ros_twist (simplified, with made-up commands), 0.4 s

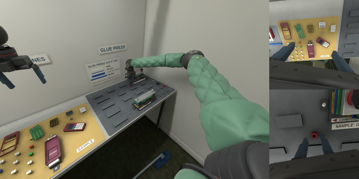R 926 -310 43, 0 0 -100, 43 -90 0, 36. L 677 300 322, 0 0 -100, 0 -100 0, 110. Base. Camera 145 -33 552, 75 -31 -59, -38 -92 0

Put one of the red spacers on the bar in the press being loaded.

right_twist: {linear: {x: 0.001, y: 0.000, z: -0.050}, angular: {x: 0.00, y: 0.00, z: 0.05}}
right_gripper: {position: 0.036}
left_twist: {linear: {x: 0.001, y: 0.000, z: 0.000}, angular: {x: 0.00, y: 0.00, z: 0.00}}
left_gripper: {position: 0.110}
cmd_vel: {linear: {x: 0.000, y: 0.000}, angular: {z: 0.000}}
